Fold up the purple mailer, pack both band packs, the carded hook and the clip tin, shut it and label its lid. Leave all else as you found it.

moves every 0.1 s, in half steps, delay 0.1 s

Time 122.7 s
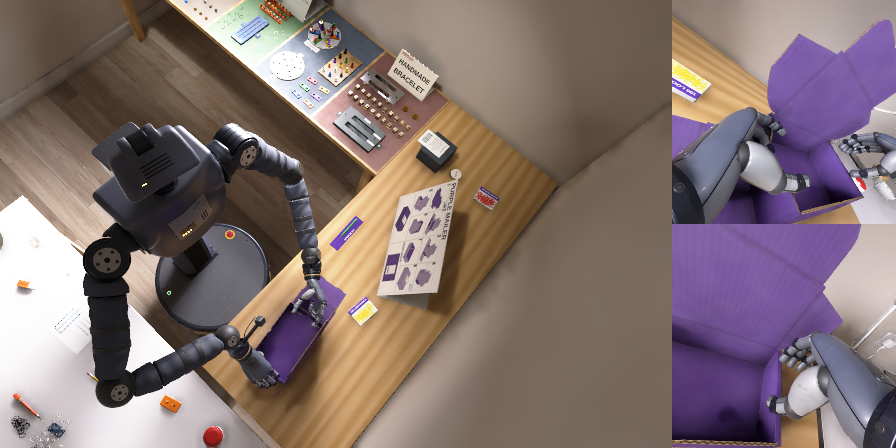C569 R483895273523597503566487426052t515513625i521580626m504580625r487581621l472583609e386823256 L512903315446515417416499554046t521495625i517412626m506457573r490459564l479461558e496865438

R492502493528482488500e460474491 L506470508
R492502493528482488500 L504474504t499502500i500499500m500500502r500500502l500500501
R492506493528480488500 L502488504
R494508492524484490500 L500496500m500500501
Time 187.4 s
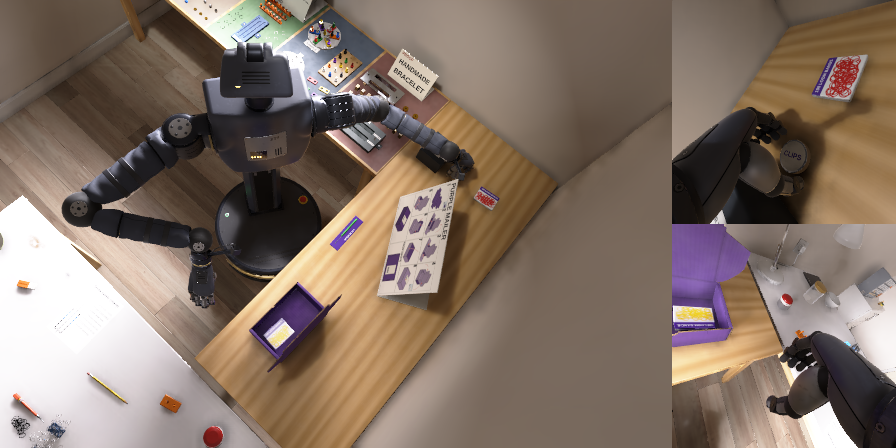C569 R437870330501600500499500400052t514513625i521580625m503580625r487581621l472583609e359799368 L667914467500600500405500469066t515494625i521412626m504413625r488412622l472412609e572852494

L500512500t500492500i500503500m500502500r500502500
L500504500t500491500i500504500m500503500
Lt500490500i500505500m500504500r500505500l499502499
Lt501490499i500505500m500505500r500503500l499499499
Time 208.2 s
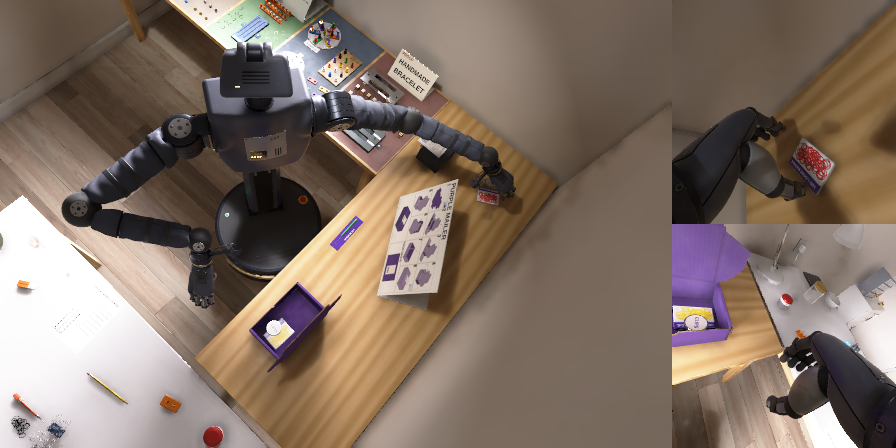C569 R437870330501600500499500400052t514513625i521580625m503580625r487581621l472583609e359799368 L695894439514597518419501559080t515500624i521403627m504405626r487405622l472404606e597836475

Lt500488501i500501500m500503500
R500502500 L500502500m500503500
R500514500e500514500 L500514500t500509499i500495498m500498500e500514500
R500532500e500532500 L500532500i500503499e500532500
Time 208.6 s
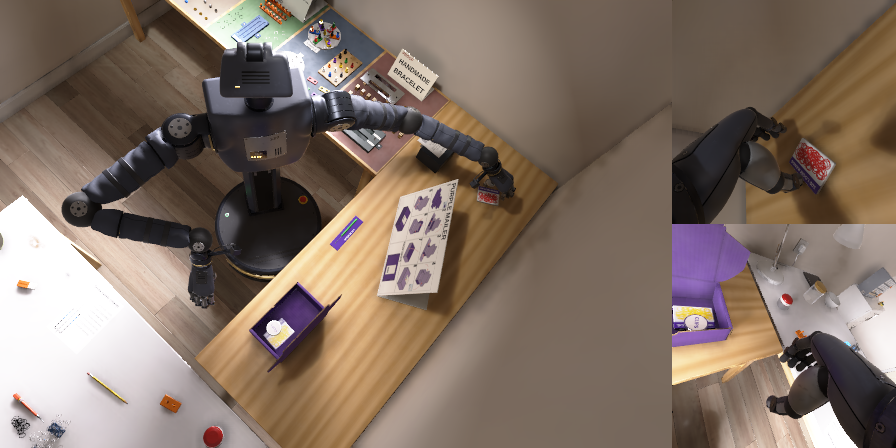C569 R437871330501600500499500400052t514513625i521580625m503580625r487581621l472583609e360800368 L695895439514597518419501559068t515490625i521407628m504408626r487405622l472404606e597837475

R500546500e500544500 L500546500e500544500
R500548500e500546500 L500548500i500500498e499546498
R500546500e500544500 L500544500e499544498
R500536500e498540501 L500534500e501540502
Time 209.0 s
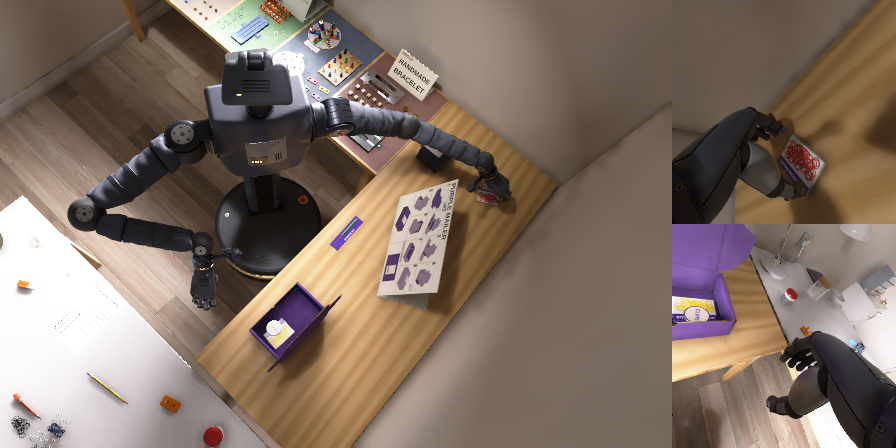C569 R437881330501600500499500400052t514513625i521580625m503580625r487581621l472583609e360810368 L695906439513597518419500559079t515501624i521407626m504406626r487405622l472404606e597847474

R500520500e498526501 L500518500e500526504
hold
hold
R498500501
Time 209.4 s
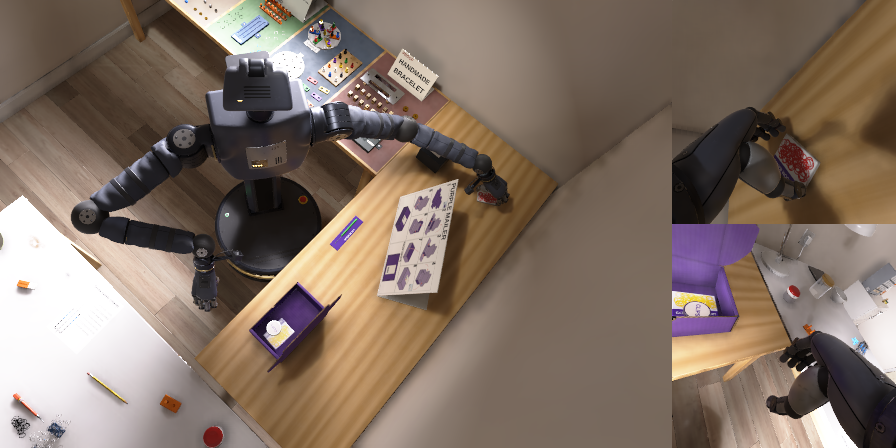C569 R437884330501600500499500400052t514513625i521580625m503580625r487581621l472583609e359813368 L695908439514597518419501559080t515501624i521406626m504406626r487405622l472404606e597850475

hold
Lt500502500i500498500m500498500r500499500l500499500
L504502504496492502500t500503500i500497500m500497500r500498500l500498499
L508502512493484504500t500501500i500498500m500498500l500499500
L512500514490478503500t500503500i500496500m500496500r500496500l500496498
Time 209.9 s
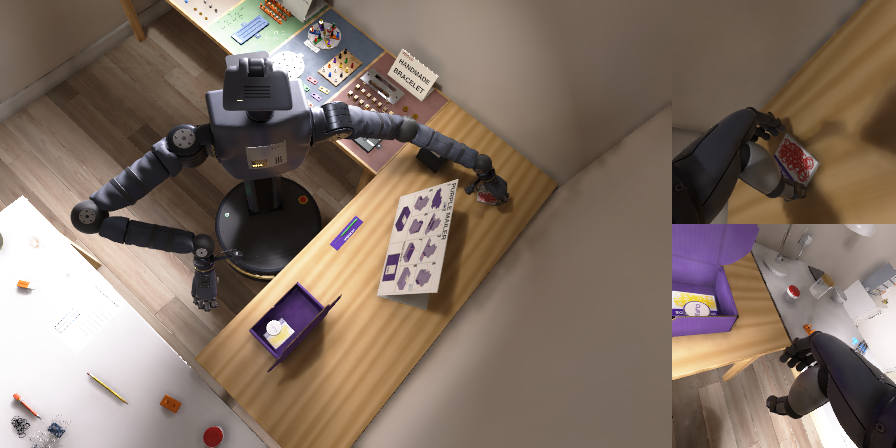C569 R437884330501600500499500400052t514513625i521580625m503580625r487581621l472583609e359813368 L695908439512598516417501556085t515503624i521403626m504404626r487403622l473404606e597850474

L512502514490476503500t500502500i500498500m500498500r500498500l500498499
L513504513490476503500t500505500i500495500m500495500r500495500l500496498
L513506513490476503500t500502500i500499500m500498500r500498500l500499499
L511508513490476503500t500505499i500495499m500494500r500494500l500496498
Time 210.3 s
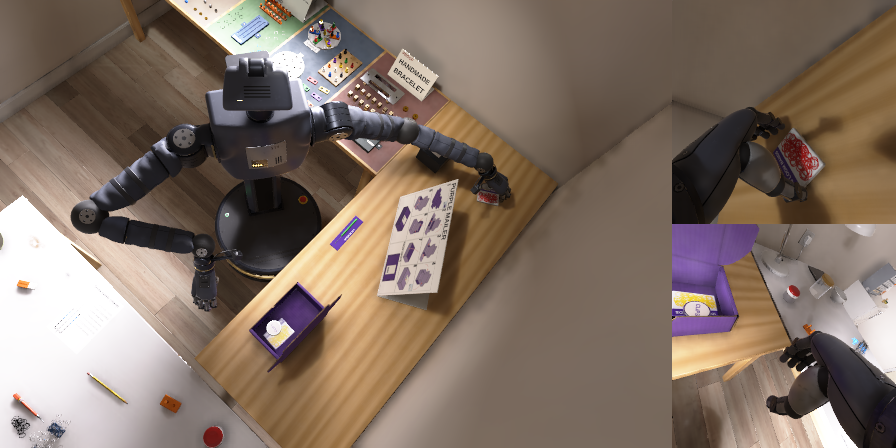C569 R437884330501600500499500400052t514513625i521580625m503580625r487581621l472583609e359813368 L698909442507599511409503540093t515507624i521399625m504400626r487399622l472400605e598850472

L508510512491476504500t500502500i500499500m500498500r500498500l500498499
L506512508493480504500t500504499i500496499m500495500r500495500l500496498
L504510504495484503500
L501512502
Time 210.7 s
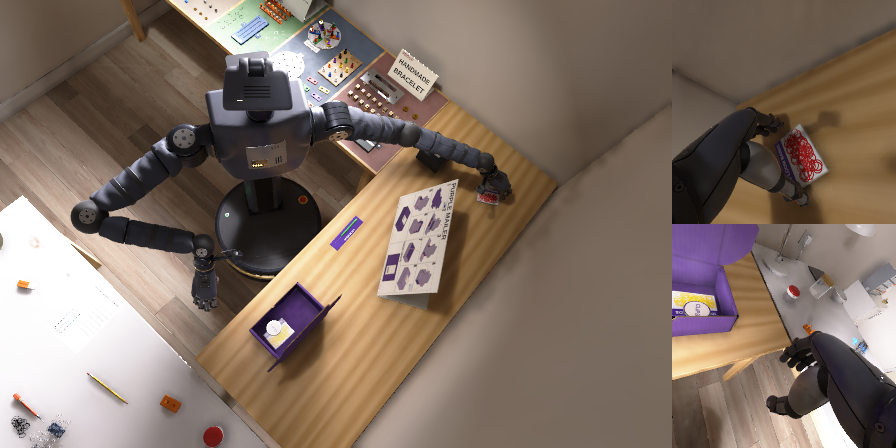C569 R437884330501600500499500400052t514513625i521580625m503580625r487581621l472583609e359813368 L699911444503600505403502525096t515511623i521396625m504395626r487394622l472396603e599850469

L500516500
L497522499
L497526499r500501500
L500522500499498498500m500501500
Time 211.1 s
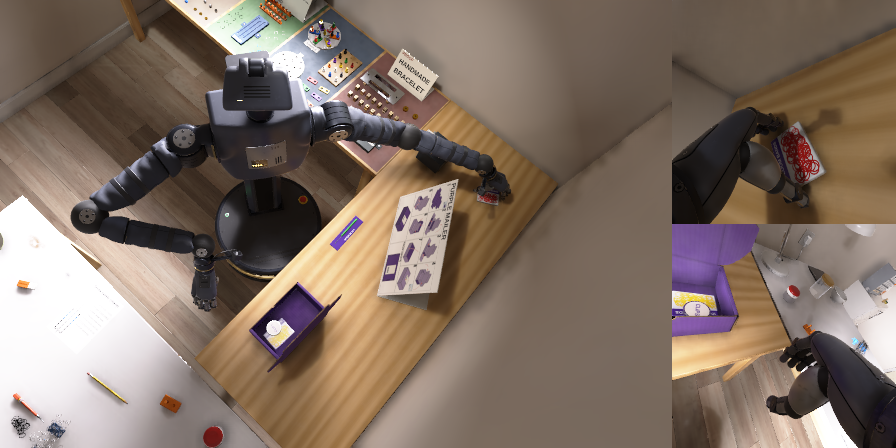C569 R437884330501600500499500400052t514513625i521580625m503580625r487581621l472583609e359813368 L699915444503600505403502523096t515512623i521394624m504394626r487393622l472395602e599850466

L500514500
L500506500500500500500
hold
hold
